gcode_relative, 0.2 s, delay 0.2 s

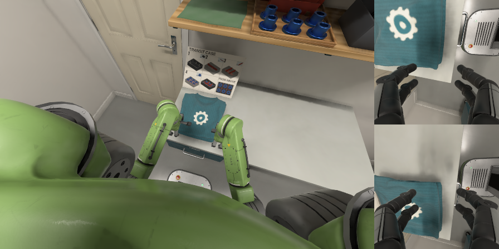R 380 -85 164, 23 0 -97, -97 0 -23, 80, tips 19 -48 147, 18 48 147, -18 48 147, -18 -48 147. L 381 159 165, 23 0 -97, -97 0 -23, 80, tips 18 48 147, 18 -48 147, -18 -48 147, -18 48 147. Base. Camera 91 17 827, 43 12 -90, 27 -96 0

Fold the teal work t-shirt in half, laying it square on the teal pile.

T1 G91 G1 X-2.7 Y-11.7 Z8.7 A0.2 B-0.1 C0.1 S94.5
T1 M100 (thumb) 0.0 -2.8 0.0
T1 M100 (index) 0.0 1.9 0.1
T1 M100 (middle) 0.0 1.9 0.1
T1 M100 (ring) 0.0 -2.9 0.1
T2 G91 G1 X-2.6 Y4.1 Z8.6 A0.1 B-0.6 C0.0 S95.5
T2 M100 (thumb) 0.0 2.9 -1.0
T2 M100 (index) 0.0 -2.8 -0.9
T2 M100 (middle) 0.0 -2.8 -0.9
T2 M100 (ring) 0.0 2.9 -0.9
